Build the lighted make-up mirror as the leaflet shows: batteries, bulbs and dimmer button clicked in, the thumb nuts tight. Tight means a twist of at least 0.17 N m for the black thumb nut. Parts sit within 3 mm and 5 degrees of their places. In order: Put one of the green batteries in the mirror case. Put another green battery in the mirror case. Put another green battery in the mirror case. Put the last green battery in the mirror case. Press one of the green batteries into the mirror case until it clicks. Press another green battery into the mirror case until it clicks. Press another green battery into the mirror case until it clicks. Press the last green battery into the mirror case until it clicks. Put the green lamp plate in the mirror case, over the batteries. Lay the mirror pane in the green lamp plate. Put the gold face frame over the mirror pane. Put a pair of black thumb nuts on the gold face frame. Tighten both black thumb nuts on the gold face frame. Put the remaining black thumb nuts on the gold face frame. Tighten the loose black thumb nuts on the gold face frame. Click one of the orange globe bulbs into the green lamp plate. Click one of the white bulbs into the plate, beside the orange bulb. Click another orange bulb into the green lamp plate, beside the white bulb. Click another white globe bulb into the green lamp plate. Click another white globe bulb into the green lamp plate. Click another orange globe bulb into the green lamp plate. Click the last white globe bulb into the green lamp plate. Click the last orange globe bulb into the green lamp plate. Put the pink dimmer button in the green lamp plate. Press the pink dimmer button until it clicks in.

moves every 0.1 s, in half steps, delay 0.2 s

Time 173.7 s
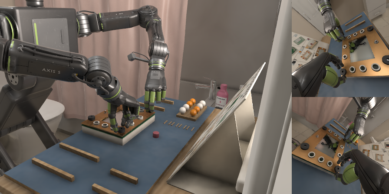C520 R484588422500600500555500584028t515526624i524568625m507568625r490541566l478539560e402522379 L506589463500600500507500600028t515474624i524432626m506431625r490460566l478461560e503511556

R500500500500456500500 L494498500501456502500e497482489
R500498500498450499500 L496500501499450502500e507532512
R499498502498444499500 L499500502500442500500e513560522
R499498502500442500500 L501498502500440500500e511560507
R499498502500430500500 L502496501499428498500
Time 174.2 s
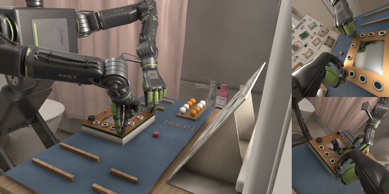C520 R484588422500600500509500600028t515526624i524568625m507568625r490541566l478539560e413527385 L505589463499600501460499591028t515474624i524432626m506431625r490460566l478461560e502507555

R498500499500410500500e576506564 L498498499501410498500
R498498499500396500500 L497496497500396500500
R499498502500392500500 L497498497500390500500e499510404
R499500504500400500500 L498500499500400500500
R498502501498416499500e542492559 L496500499500416500500e489508420
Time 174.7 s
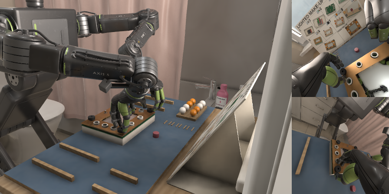C520 R484588422500600501432500573028t515526624i524568625m507568625r490541566l478539560e432528402 L506589463499600499405500530028t515474624i524432626m506431625r490460566l478461560e503515541

R496504501498436499500 L496504501502436501500
R498504501498456499500 L498504499502456499500e491504456
R498504499500474500500 L498506501502474501500
R498502499 L498502501
L498500501500498500500
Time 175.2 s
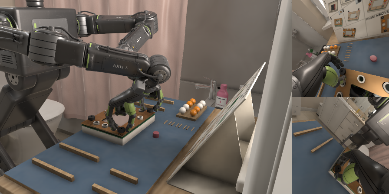C520 R484589422500600500404500527028t515526624i524568625m507568625r490541566l478539560e438527411 L506590463500600500403500477028t515474624i524432626m506431625r490460566l478461560e501516527

R498498501498500499500
hold
Rt500504500i500496500m500496500 Lt500496500i500505500m500504500
R498498501500502500500 L498498499500502500500
R498498501500504500500t500504500i500496500m500496500 L498498499500504500500t500496500m500504500
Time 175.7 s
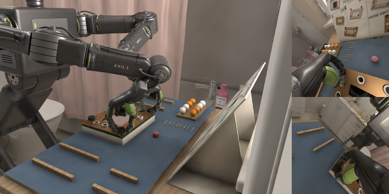C520 R484590422500600500404500527027t515526624i524568625m507568625r490541566l478539560e438527411 L506590463500600500403500476027t515474624i524432626m506432625r490460566l478461560e501517527

R498498501500506500500t500501500i499500500m500501500 L498496499500506500500t500499500i499502499m500500499
R496498499500516500500t500506498i499498499m500499499r500500499l501501499 L498496501500516500500t500495499i499504499m500501499r500500498l501500498
R496498499500530500500t501513496i499495498m499496498r500500497l501500497 L498498501500530500500t501489497i499506498m500504498r500500497
R496498501500554500500t502515495i499494498m499494498l501501497 L498498501500554500500t501488497i499507498l501500497e507488541
R496496501500582500500r500500497 L498498501500582500500t501488497i499509498m500506499r500500497
